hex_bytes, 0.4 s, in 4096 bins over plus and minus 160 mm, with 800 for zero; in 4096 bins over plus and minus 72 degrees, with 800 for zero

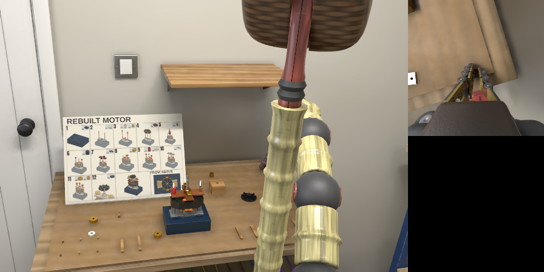R 292 730 1451, -34 94 1, 4 0 100, 12. Base. Camera 766, 2 39 92, 100 -5 0

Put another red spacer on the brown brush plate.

91869B782700855806F11800800800
